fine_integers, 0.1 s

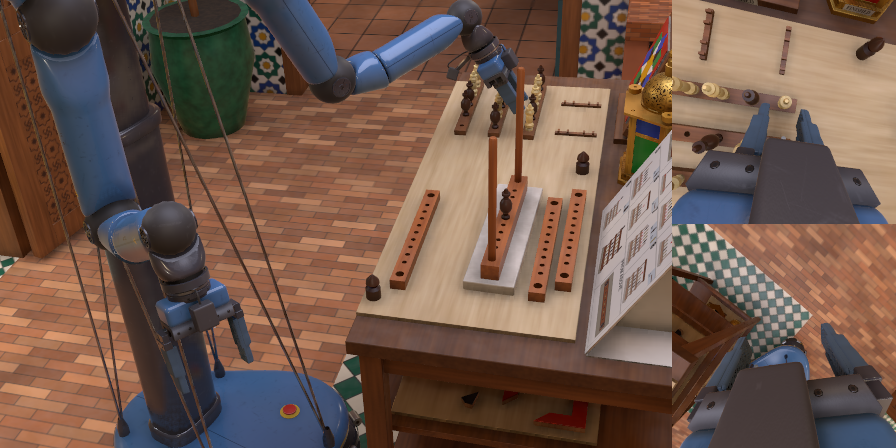R 417 -358 968, 27 -11 -96, -39 -92 0, 94. L 426 651 937, 51 15 -85, 29 -96 0, 38. Base. Camera 1208 -1061 1890, -51 66 -55, 82 56 -8
41652,-35803,96760,29886,-6136,4485,9400,42556,65074,93703,-29136,-4394,-8357,3818,0,0,0

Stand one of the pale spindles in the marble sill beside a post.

41654,-35807,96756,29886,-6136,4484,9400,42925,65140,93171,-29136,-4393,-8353,3818,-4,-4,-2
